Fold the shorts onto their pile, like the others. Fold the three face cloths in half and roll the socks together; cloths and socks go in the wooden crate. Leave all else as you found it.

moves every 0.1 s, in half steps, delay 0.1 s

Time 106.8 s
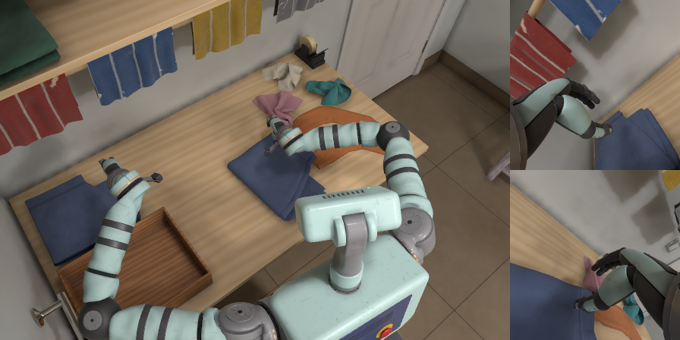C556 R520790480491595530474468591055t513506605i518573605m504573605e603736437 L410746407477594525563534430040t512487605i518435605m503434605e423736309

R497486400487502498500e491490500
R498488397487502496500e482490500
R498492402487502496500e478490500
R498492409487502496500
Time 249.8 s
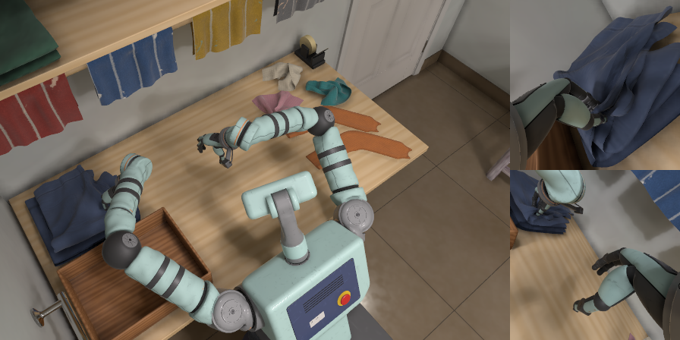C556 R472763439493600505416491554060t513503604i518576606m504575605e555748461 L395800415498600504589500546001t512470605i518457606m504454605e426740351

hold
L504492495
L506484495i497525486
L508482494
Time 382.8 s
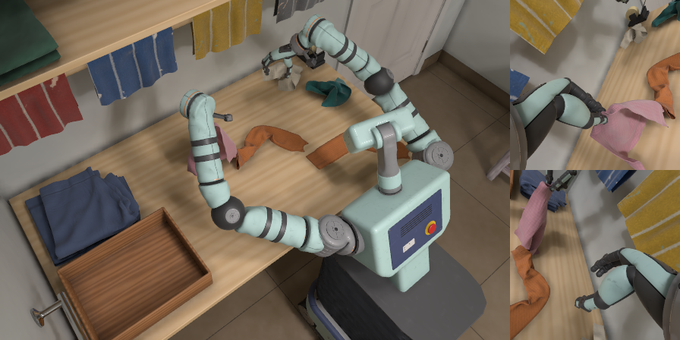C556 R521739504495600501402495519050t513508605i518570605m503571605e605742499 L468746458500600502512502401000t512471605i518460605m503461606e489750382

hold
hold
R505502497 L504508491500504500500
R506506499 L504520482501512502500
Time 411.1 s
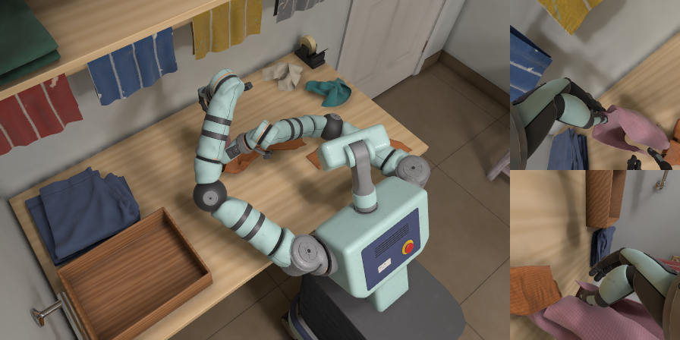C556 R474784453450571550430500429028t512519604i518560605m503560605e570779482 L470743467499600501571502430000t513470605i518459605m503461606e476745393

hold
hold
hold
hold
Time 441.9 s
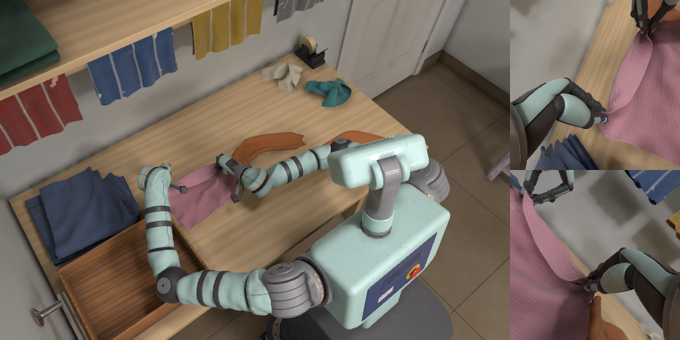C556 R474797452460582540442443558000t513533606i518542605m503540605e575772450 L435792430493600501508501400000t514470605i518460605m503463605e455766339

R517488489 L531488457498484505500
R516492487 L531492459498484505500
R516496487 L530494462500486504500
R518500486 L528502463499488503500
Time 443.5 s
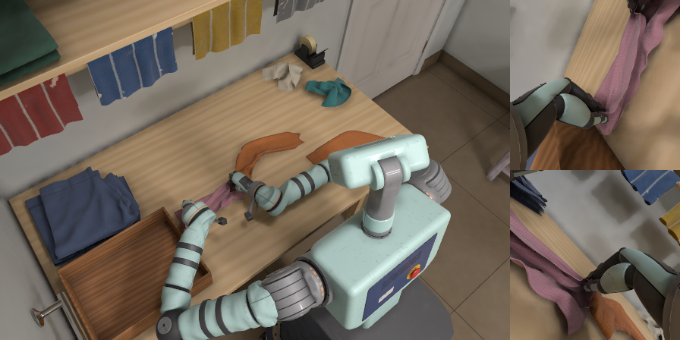C556 R485805440460582540442443558000t513533606i518542605m503540606e582782447 L453805405481598494538501407000t514470605i518460605m503463605e458771314

hold
hold
hold
hold
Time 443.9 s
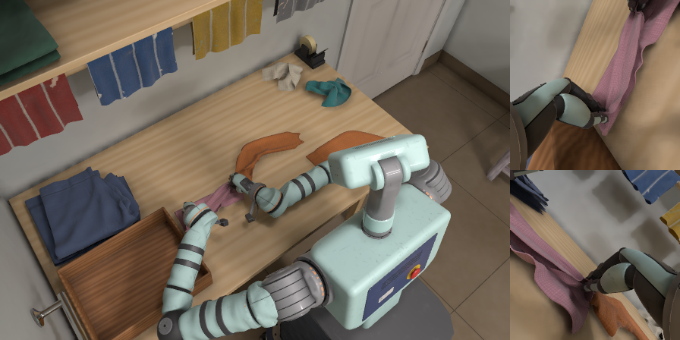C556 R486806440460582540442443558000t513533606i518542605m503540606e582783447 L453806405480598493538501408000t514470605i518460605m503463605e458772313

hold
R502486499499500498500e494490505 L501484502502504499500
R502474499498500496500 L499468503501508497500
R504466498495500496500 L499458503500512496500
R504462498495500494500 L499454503502512495500
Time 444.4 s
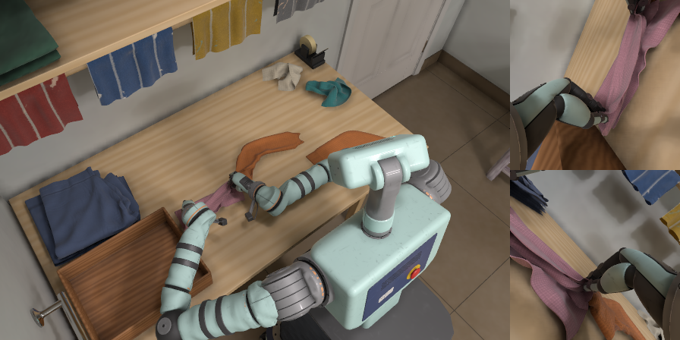C556 R486804440461583540441444558000t513533606i518542605m503540606e582781447 L453803405481598494536501407000t514470605i518460605m503463605e457770313

R504458498495500494500 L497450504502514495500
R503456494494500492500e488488502 L497446506502516495500
R504454491492500493500e485486501 L496442509502516495500
R506450490491500491500 L494440510502518495500
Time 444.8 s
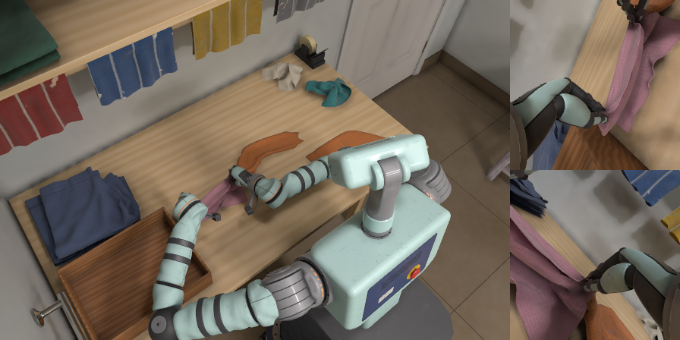C556 R486796439465587535438451561000t513533606i518542605m503540606e580780448 L452793406485599497525501403000t514470605i518460605m503463605e454763313

R508450485490500489500 L495438512502520495500
R511450478490500489500 L494438514501522493500
R513450473490502489500 L493438517501522493500
R513450468490502489500e471500470 L494438519501522493500
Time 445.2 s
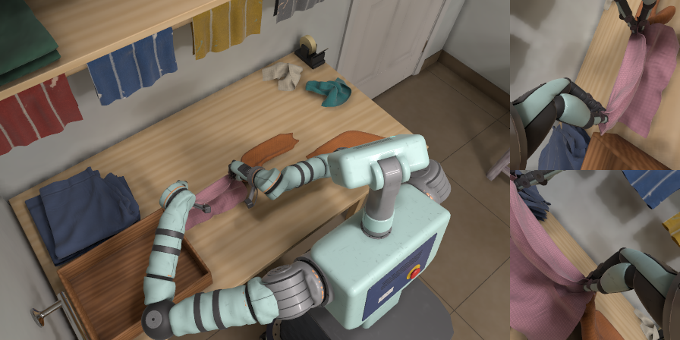C556 R487785435472592528434460564000t513533606i518542605m503540606e576779445 L450780409489599500510501401000t514470605i518460605m503463605e452756316

R512452467490500489500 L494440519502522495500
R513456468490500489500 L494442519502520495500
R511460469490500489500 L497446520502520495500
R509464470490500489500e470492464 L497450520500520496500e495488543
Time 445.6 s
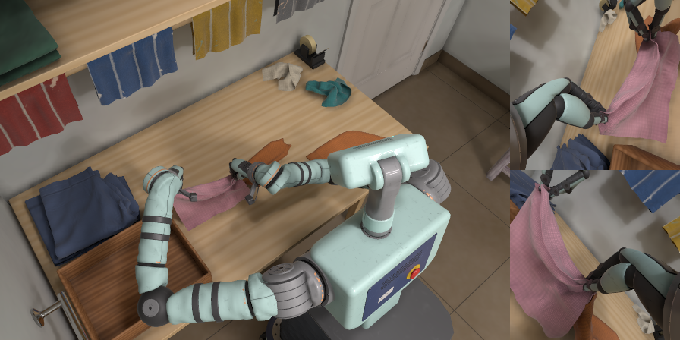C556 R490775428480596520432471567000t513533606i518542605m503540606e569780437 L448767414494600502494502400000t514470605i518460605m503463605e450750322

R508468473493500490500e471484475 L496454518500516496500e498488544
R508470476493500490500e474486475 L496458518500514496500
R508474476492502493500e475488474 L498462517500514496500
R507478478495502494500e481490476 L498468513499512498500
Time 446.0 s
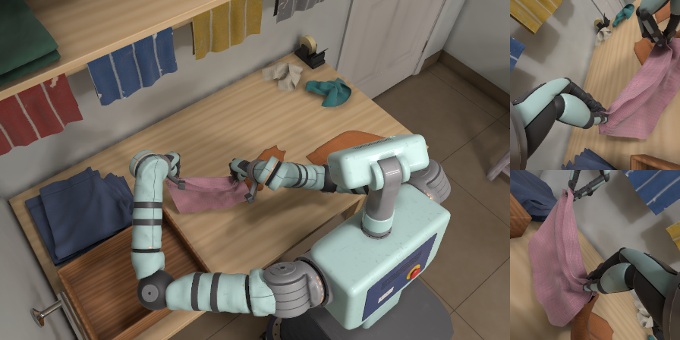C556 R491769422487598513430482569000t513533606i518542605m503540606e562778429 L447757418499600502480502402000t513470605i518460605m503463605e449746330

R504486487497500495500 L499480507
L504492503500502500500
L504496500
hold
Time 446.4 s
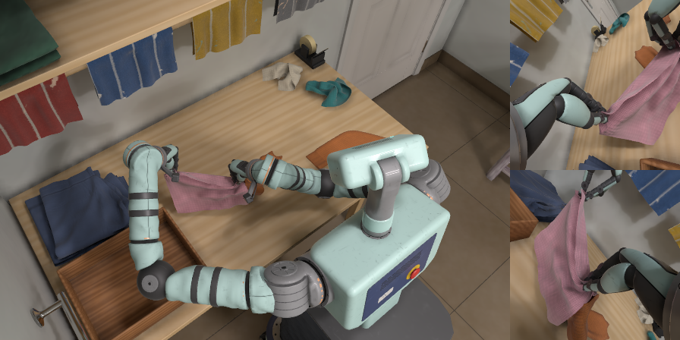C556 R492766419491599510429486570000t513533606i518542605m503540606e559777424 L446753420500600502475502403000t513470605i518460605m503463605e449744335

L502496499
hold
hold
hold
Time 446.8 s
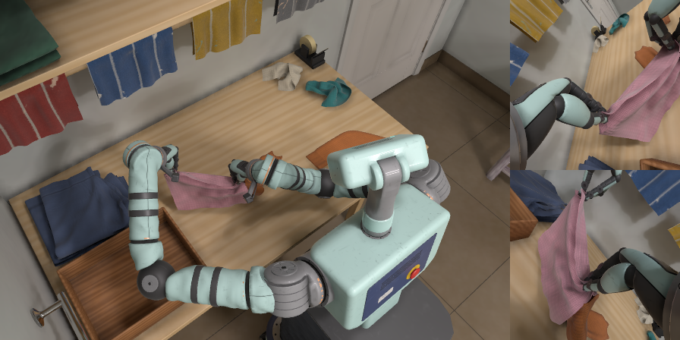C556 R492766419491599510430486570000t513533606i518542605m503540606e560777424 L446753420500600502475502403000t513470605i518460605m503463605e449744335

hold
hold
hold
hold
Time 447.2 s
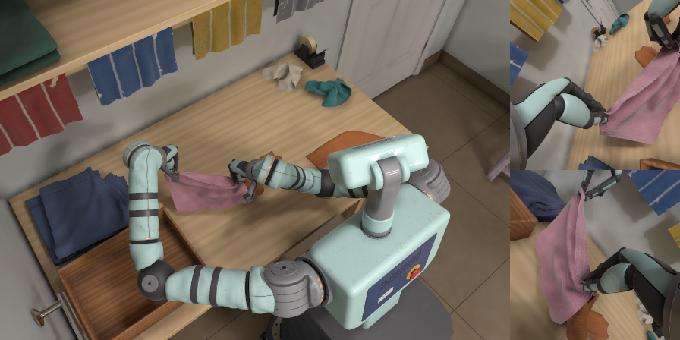C556 R492766419491599510430486570000t513533606i518542605m503540606e560777424 L446753420500600502475502403000t513470605i518460605m503463605e449744334

hold
hold
hold
hold
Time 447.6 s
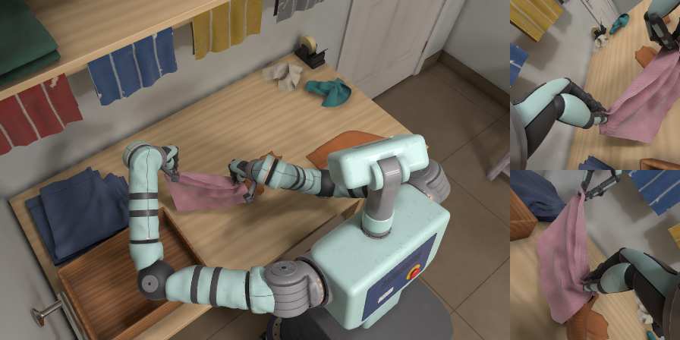C556 R492766419491599510430486570000t513533606i518542605m503540606e560777424 L446753420500600502475502403000t513470605i518460605m503463605e449744334

hold
hold
hold
hold
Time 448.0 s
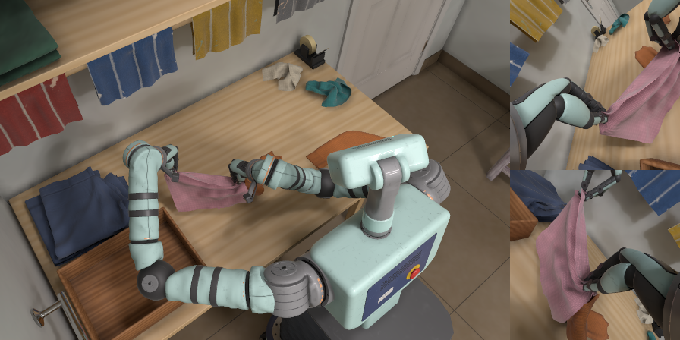C556 R492766419491599510430486570000t513533606i518542605m503540606e560777424 L446753420500600502475502403000t513470605i518460605m503463605e449744334

hold
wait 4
R504502500499500503500 L502504508
R504510503e510490537 L500512518
R503516505e512486545 L500516522
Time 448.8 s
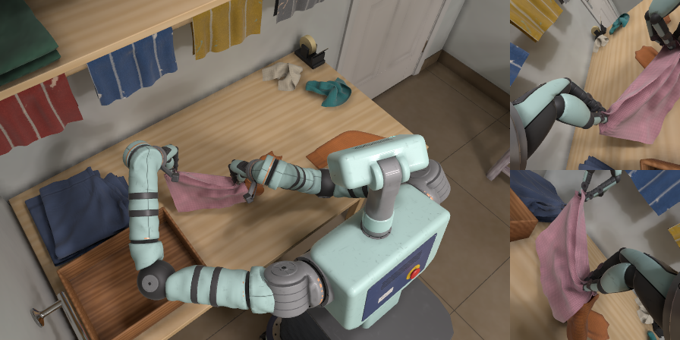C556 R492767419490599510430486570000t513533606i518542605m503540606e560777425 L446754421501600502475502403000t513470605i518460605m503463605e449745335

R503516505501500502500e513486543 L501518524
R503518505e514488540 L501522524
R504520507501500502500e517488541 L501524524
R506522511e520486546 L502528526500498500500
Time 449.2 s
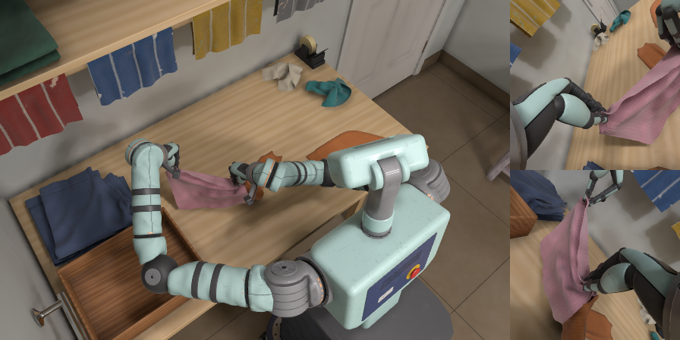C556 R491772420489599511430484570000t513533606i518542605m503540606e563775434 L446759426501600502475502403000t513470605i518460605m503463605e450747340

R508524516502500504500e523482549 L505530527
R508528520502500504500e526480550 L508532528501498502500
R509528522502498504500e527478547 L508534528501496502500
R510528524e527490535 L507536526
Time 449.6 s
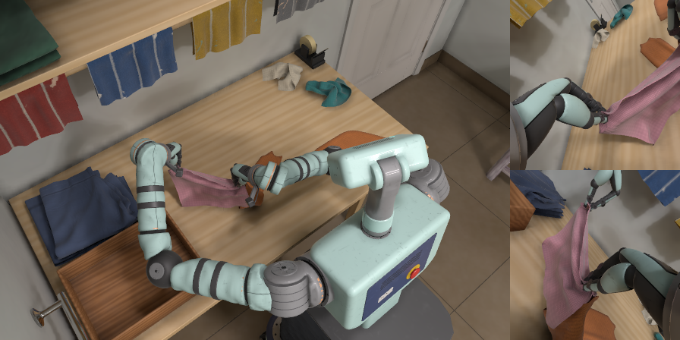C556 R492778424487598513430482569000t513533606i518542605m503540606e568771443 L446766433501600502476502403000t513470605i518460605m503463605e452752344

R510528524501500502500e526502525 L509534527500498500500
R509528522504500503500 L508534525500496500500
R508528520504500503500 L506534524
R507526519502500504500 L508530523501498502500
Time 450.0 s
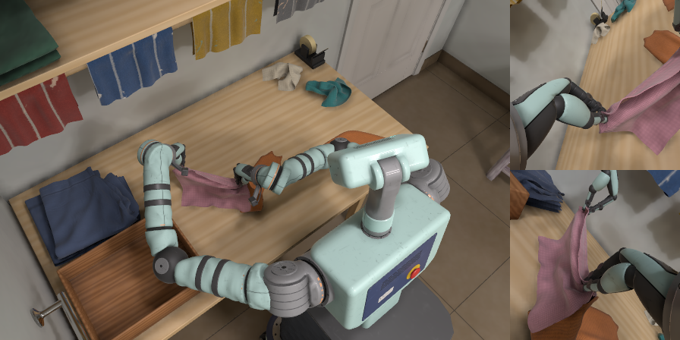C556 R494785429485598515430479569000t513533606i518542605m503540606e574771450 L447775439501600501479502402000t513470605i518460605m503463605e454756349

R509524518502500504500 L509528522501498502500
R508522516 L508526520501498502500
R507520514504500503500 L507524519500498500500
R506518512 L506520515500496500500
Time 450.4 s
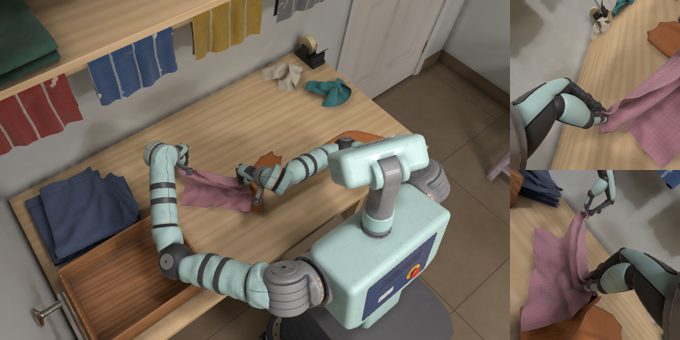C556 R495791433483597516431476568000t513533606i518542605m503540606e578773452 L448783444500600502480502402000t513470605i518460605m503463605e457760353

R506514511501500502500 L506516512
R505508506 L505508506
hold
hold
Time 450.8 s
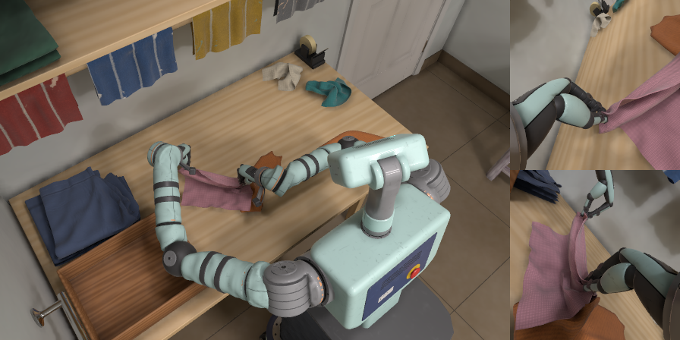C556 R495795436481597517431474568000t513533606i518542605m503540606e581774453 L449787447500600501482502402000t513470605i518460605m503463605e458761355

hold
hold
R504492491501500502500 L503498489501502502500
R506490486504500503500 L507502478501506502500
R507490478504500503500e493500495 L506504472502508504500
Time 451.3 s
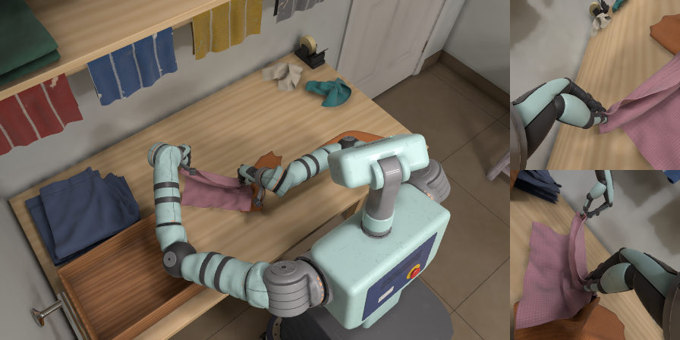C556 R496795435481597518431474568000t513533606i518542605m503540606e581774453 L449787446500600502481502402000t513470605i518460605m503463605e458762354

R508490476504502503500e492502493 L505506470500508504500
R508494476 L506508468499508503500
R508500476503500501500 L505512466501508502500
R506506472 L505518466501506502500
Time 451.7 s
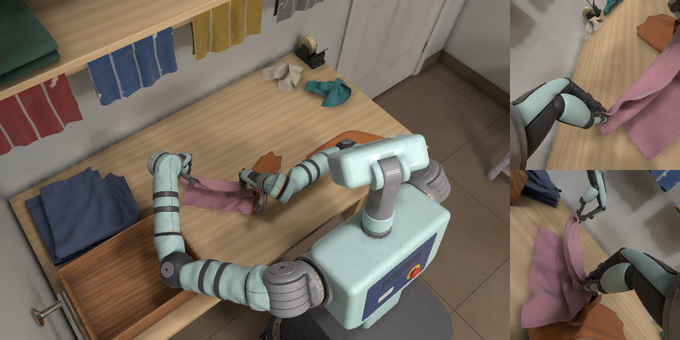C556 R497794431479596520432471568000t513533606i518542605m503540606e579776451 L450789439497600502475502403000t513470605i518460605m503463605e457764347

R506512472501500502500 L503522467499506503500
R505516475 L502526470501508502500
R504518478501500502500 L501528472501508502500
R506520481 L502528474498508501500
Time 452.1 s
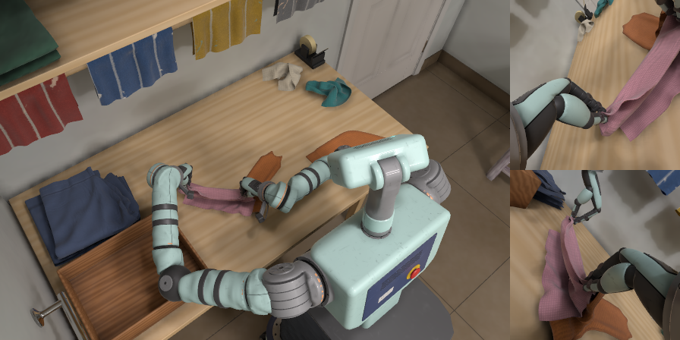C556 R497797425478595521432470567000t513533606i518542605m503540606e578779447 L450795432496600503470502405000t513470605i518460605m503463605e456768340

R506518486 L502528478500508500500
R505518488 L503526485500506500500
R504518491e501498502 L502526487500506500500
R504516495 L502524490500506500500
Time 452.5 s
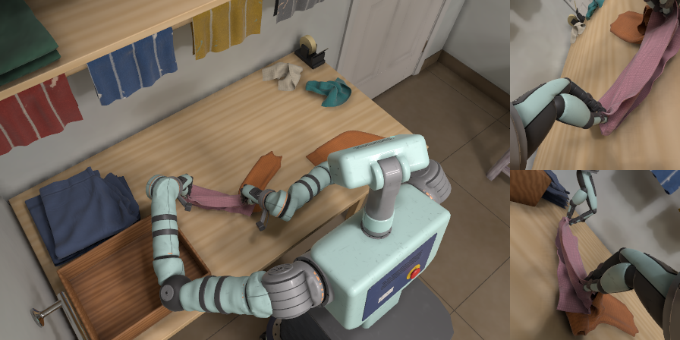C556 R498802421478595522433469567000t513533606i518542605m503540606e579782445 L450802428496600504465502406000t513470605i518460605m503463605e457771335

R503514496 L501518493500504500500
R504508498 L502510495
hold
hold
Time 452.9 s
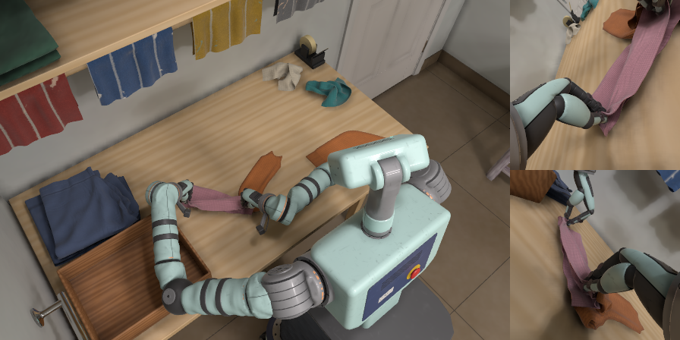C556 R498805421478595522433469567000t513533606i518542605m503540606e579782445 L449807426496600504462502408000t513470605i518460605m503463605e458773334

hold
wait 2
L501496502
hold
hold
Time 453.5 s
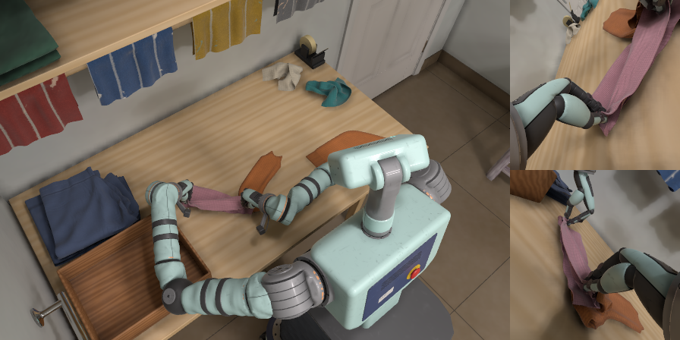C556 R498805421478595522433469567000t513533606i518542605m503540606e579782445 L449807426496600504462502408000t513470605i518460605m503463605e458773334

hold
Lt504467482i497519489m501508494
L502494499t501484493i499503498m500493500
L503492501499502503500t500507499i500484501m500482502
L503492501t499516499i500478501m500476500
Lt499520500i499480499m500480499
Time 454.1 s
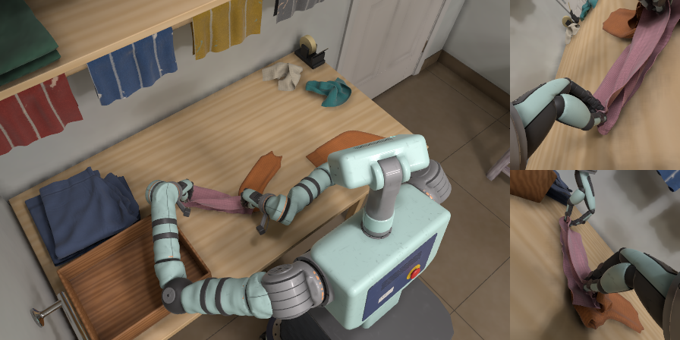C556 R498805421478595522433469567000t513533606i518542605m503540606e579782445 L449806426495600503461501408006t513470604i518452606m503451606e458773335

Lt500513500m500489499
Lt500504500i500496499
hold
hold
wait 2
